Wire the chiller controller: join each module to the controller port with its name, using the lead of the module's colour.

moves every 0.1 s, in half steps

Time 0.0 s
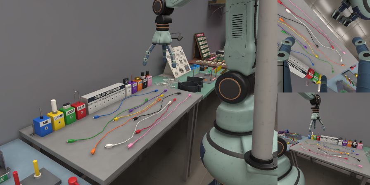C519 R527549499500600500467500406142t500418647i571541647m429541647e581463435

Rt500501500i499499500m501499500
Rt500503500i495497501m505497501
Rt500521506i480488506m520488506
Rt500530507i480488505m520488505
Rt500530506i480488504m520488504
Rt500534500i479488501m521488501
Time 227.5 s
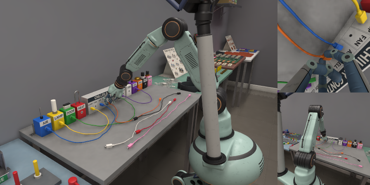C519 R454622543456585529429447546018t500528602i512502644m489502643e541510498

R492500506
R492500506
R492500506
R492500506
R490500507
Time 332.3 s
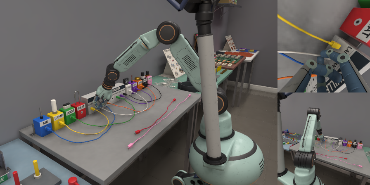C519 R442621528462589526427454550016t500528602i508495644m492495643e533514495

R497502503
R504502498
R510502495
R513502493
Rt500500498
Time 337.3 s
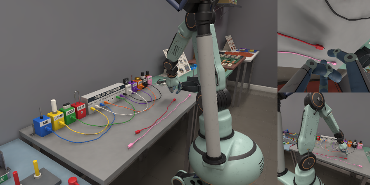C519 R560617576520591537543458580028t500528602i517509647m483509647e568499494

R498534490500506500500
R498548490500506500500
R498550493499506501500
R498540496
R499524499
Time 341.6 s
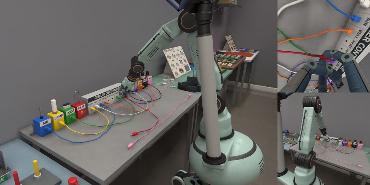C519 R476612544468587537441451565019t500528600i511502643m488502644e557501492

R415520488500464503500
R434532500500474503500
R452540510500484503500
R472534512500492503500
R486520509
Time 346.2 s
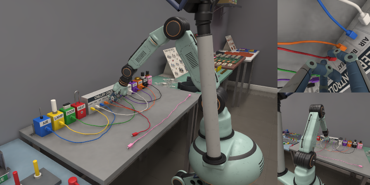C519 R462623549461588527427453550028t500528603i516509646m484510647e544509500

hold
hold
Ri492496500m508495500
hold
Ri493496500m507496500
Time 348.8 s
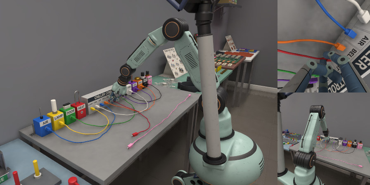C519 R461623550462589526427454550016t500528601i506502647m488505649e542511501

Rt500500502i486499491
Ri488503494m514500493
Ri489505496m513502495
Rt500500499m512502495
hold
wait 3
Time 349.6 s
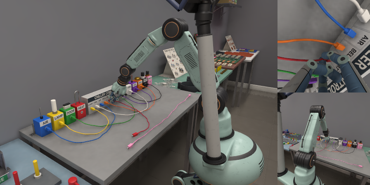C519 R460623551462589526427454550012t500528601i505500644m491501646e542511502

R493500499
R489502497
R484502502
R482502508
R481500512
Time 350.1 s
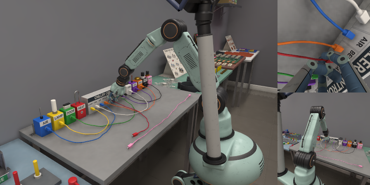C519 R459624551462589526427454550012t500528602i504498644m491498645e541512502

R479498513
Rt500500498
Rt500500499
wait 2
R488502510t500500501
R488504513t500500502
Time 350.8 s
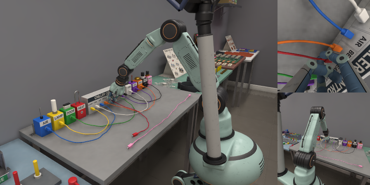C519 R458624551462589526427454550014t500528601i505494643m492495643e540512503

hold
hold
R496500504
R504500498
R508500494
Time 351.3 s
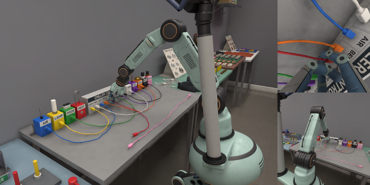C519 R459624551462589526427454550011t500528603i505497644m494497643e540512502

R513498493t500500498
R508496494
Rt500500499i490501495m509500496
Rt500500501i489499494m509498495
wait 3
R503496500
R504494498
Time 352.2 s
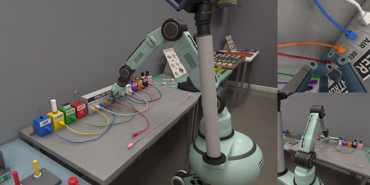C519 R460624550462589526427454550009t500528602i503503645m496503644e541511502

hold
R501494499
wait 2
Ri509505500m491505500
Ri508505500m492505500
Ri508505500m492505500
Ri508506500m492506499
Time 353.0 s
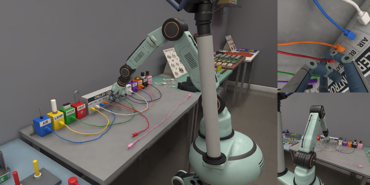C519 R460623550462588526427453550020t500528602i510507645m488506644e542511501

Ri510508501m492505501
Rt500500499i505504502m496502502
Rt500500498i502500502
Ri499497502m501499502
Ri498494502
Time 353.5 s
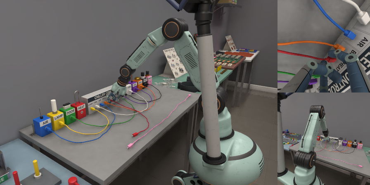C519 R460623550462588526427453550030t500528601i516512646m483510646e542511501

Rt500500501i498494501
Ri498494500
Rt500500502i500500499
Ri501503499
Ri502504499
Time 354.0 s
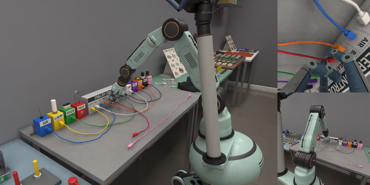C519 R460623550462589526427454550026t500529602i514506647m483510647e542511501

R500502500
R499504501
Ri502502500
Ri503503501
R500500500i504504502
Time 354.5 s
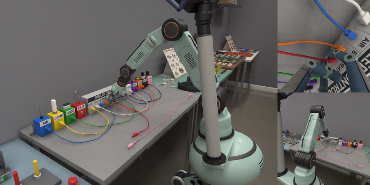C519 R460624550462589526427453550027t500529602i515509646m483510647e542511502

Ri505504502
Ri506503503
R500496500i506501502
R504480496500498500500i505499502
R512462487500494500500i503497500
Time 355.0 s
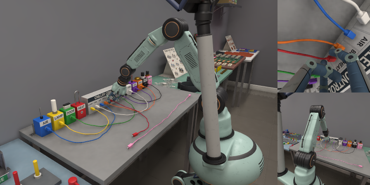C519 R461622550461588526427453549032t500529602i520512648m483510647e543510501

R525450468500480500500i498497499
R534452447499468499500i496499498
R538470431499464499500
R537486423499462499500i497500499
R536498421500460497500
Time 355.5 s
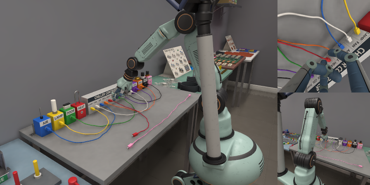C519 R468613537457589516417454531029t500528602i518510647m483510647e556502493

R536502421500460497500i499500500
R536504421499460499500
R536504421499460499500
R536502421499460499500
R536502421500460497500
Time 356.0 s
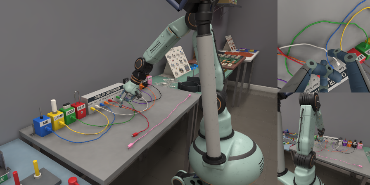C519 R479613513455589498411455496029t500528602i517510647m483510647e565498488

R535504420500460497500
R535504420499460499500
R536502421499462499500
R535502420500462497500
R533504421500460497500
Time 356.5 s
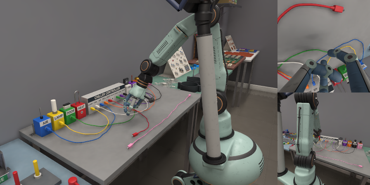C519 R489614491460590483417456464029t500529602i517510647m483510647e573496484

R532508423500460497500
R533510421499462499500
R531512427499466499500
R524512443499474499500
R516508463499482499500
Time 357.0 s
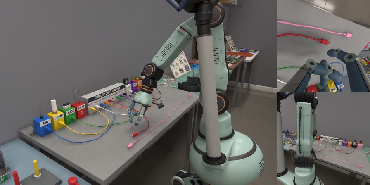C519 R497617471468591472432458440029t500529602i517510647m483510647e575496484

R507504484
hold
R500500500500500500500
hold
hold
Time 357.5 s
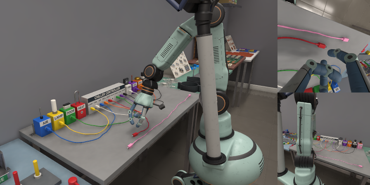C519 R498617469469591471435458437029t500528602i517510647m483510647e575496484

R503518500
R504536501
R504546501
R504548501
R504540501
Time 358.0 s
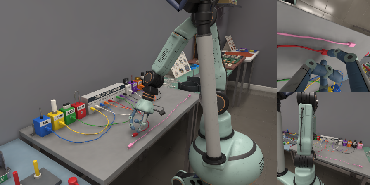C519 R499625469470591470435458437029t500529602i517510647m483510647e567497485

R503526503
hold
R500502500
hold
hold
Ri486492495m514492494
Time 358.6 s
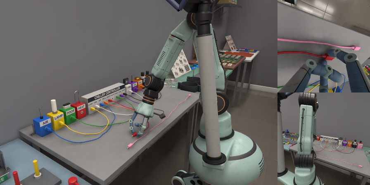C519 R499629469470591471435458437029t500529602i517509647m484509646e563498486

Ri483490490m517490490
Ri483490490m517490490
Ri482493489m518493489
Ri480497488m520497488
Ri479499488
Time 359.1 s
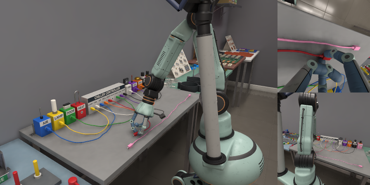C519 R499629469469591470435458437019t500528602i512502643m489501643e564498486

Rt500500499m520499489
Rt500500498i479499489
hold
hold
hold
R496484502500502500500
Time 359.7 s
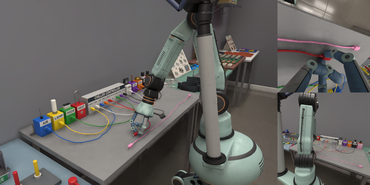C519 R499629469469591470435458437019t500528600i512502643m489501643e564498486

R492464503500508500500
R482446508500520500500
R469436512499530501500
R455436518499536501500
R444444521499538501500
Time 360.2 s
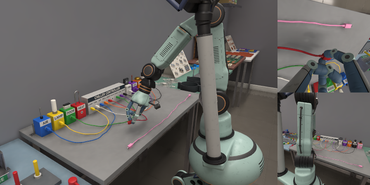C519 R491614473463590478422457454019t500528600i512502643m489501643e575496484

R438452524499538501500
R436458524499540501500
R434464526499538501500
R430470527499538501500
R426478529500540503500
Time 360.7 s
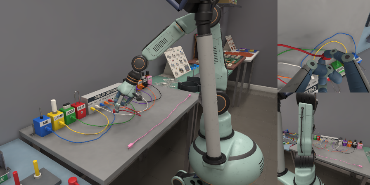C519 R472604480457590492412456485019t500528600i512502643m489501643e571496485

R426486529500538503500
R426496529500538503500
R423504529500540503500
R423514529500538503500
R426522529500538503500
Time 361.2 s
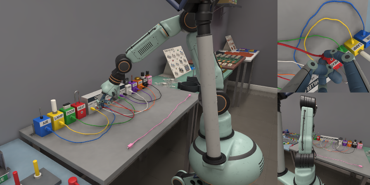C519 R451605489455589508412454516019t500528600i512502643m489501643e555501485

R429530529500538503500
R430534527502538504500
R430538527502538504500
R436542527500536503500
R446546526501528501500
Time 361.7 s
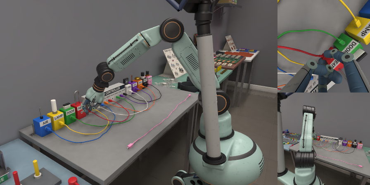C519 R433615497459588523424453544019t500528600i512502643m489501643e534511484

R458546524501518501500
R474534516
R486520509
hold
R500502500
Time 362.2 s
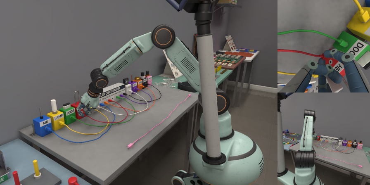C519 R428621500460588526426452548019t500528600i512502643m489501643e526518485

hold
hold
R503502511501502501500
R506504522503502503500
R506504528502500504500
R504504528502500504500
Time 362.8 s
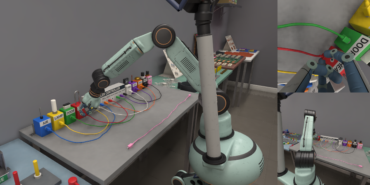C519 R429622503458587527427450547019t500528600i512502643m489501643e527517486

R498502520
R493502510
R492500506
R492500506
R492500506
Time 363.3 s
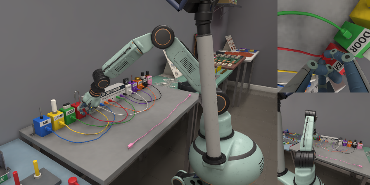C519 R427622507457586528428449547019t500528600i512502643m489501643e526518487

R492500506
R492500506
R490502507
R493502504
hold
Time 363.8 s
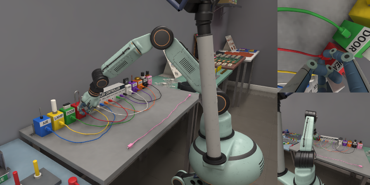C519 R426622508458586528428449547019t500528600i512500643m489499642e525519487

R499500501
R500502500
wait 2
R499500501
hold
Ri498503498m501503498
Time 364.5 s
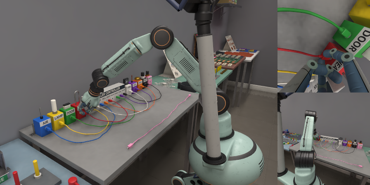C519 R426622508457586528428449547019t500528600i512500643m489500642e525519487

Rt500500501i508505499m492505499
hold
Rt500500502i508505499m492505499
Ri507506501m493505501
Ri501504503m499504504
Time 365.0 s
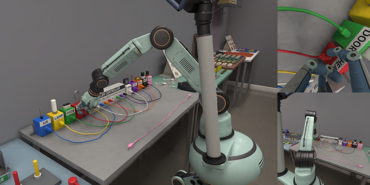C519 R426622508457586528428449547031t500529602i520506641m480505640e525519487

Ri496503503m504502503
Rt500500499i494501503m506501503
Rt500499498i496501503m503501503
hold
Rt500500499m500501502
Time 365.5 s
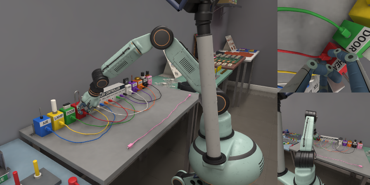C519 R426622508457586528428449547029t500528600i517510647m483509646e525519487

hold
Rt500500501
R501500499t500500502
R510500493500500497500
R518500487498502496500
R522502485497504494500
R521502487497504494500
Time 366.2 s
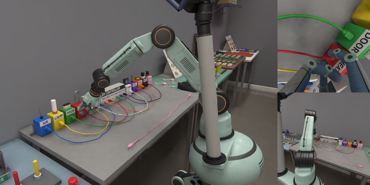C519 R430622505460587527427452549029t500528602i517510647m483509647e526518486

R513500493
R504498496499500499500
hold
hold
Ri492495500m508496500
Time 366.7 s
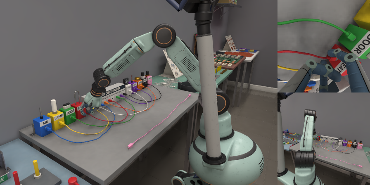C519 R431622504462588527427453550029t500528603i517510647m483509647e527517486

hold
hold
hold
hold
hold
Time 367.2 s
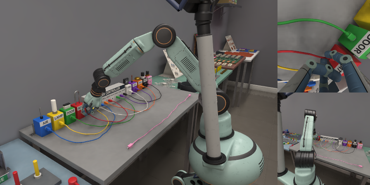C519 R431622504462588527427453550018t500528603i510505647m490506647e527517486

hold
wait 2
R496500504
R490500507
R489500509i498500500m502499500
R490500507t500500498i497501499m503499499
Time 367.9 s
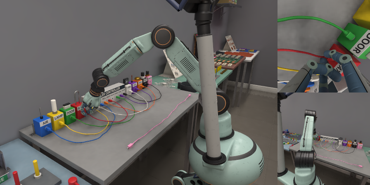C519 R430622505462589527427453550017t500528603i510502647m490504647e526518487

R492500506i495504499m505500499
Ri494508499m506503498
R497500503i493512499m508506498
Ri494514500m509508498
Rt500500501i495509500m507505498
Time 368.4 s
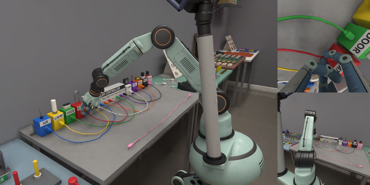C519 R430622505462589527427454550016t500528601i509503646m490504647e526518487

Ri484494490m515494491
Rt500500502i482493489
hold
Ri486498492m515498492
Rt500500498i488500493
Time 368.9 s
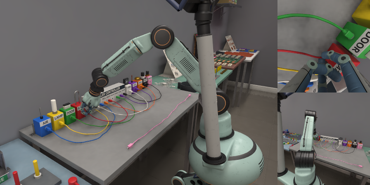C519 R429622506462588527427453550014t500528603i506499643m489500646e526519487

Ri488500494
hold
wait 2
R496498499
R491498497
R487498502
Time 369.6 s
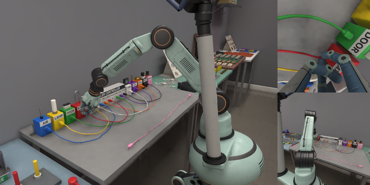C519 R429622506462588527427453550014t500528600i506498643m489499646e525519487

R485500507
R482500510
R481500512
hold
hold
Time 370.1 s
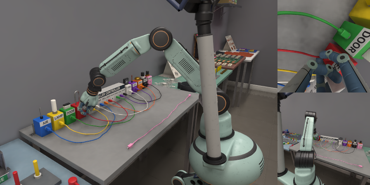C519 R426622507462589527427454550017t500528601i506493641m489494643e524520487

hold
R497502503m515506495
R501502499t500500501
R505500494
R508500494t500500502
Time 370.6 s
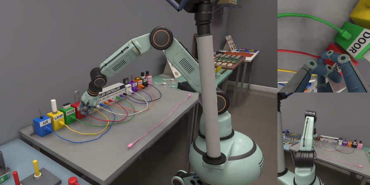C519 R427622506462588527427453550014t500528601i506498643m489498645e524520487

hold
hold
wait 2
Rt500500498i510506501m492505499
Ri508505499
Rt500500499i508505499m492505499
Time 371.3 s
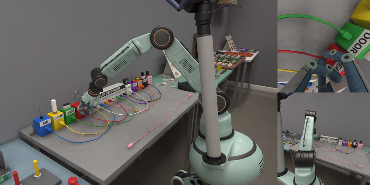C519 R428622506462588527427453550018t500528601i510502643m487502644e525519487

Ri510505501m492504499
Rt500500501i508505503m494504501
Rt500500501i504504503m499504502
Rt500500501i500503503m502503503
Rm504502502
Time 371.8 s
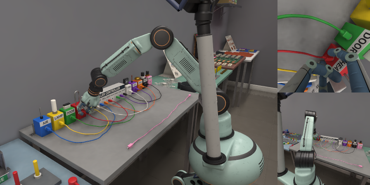C519 R428622506462588527427453550031t500528602i518509646m481508646e525519487

Ri498501501m503501501
hold
hold
R506482497
R515464495500504500500
R544454509500512500500
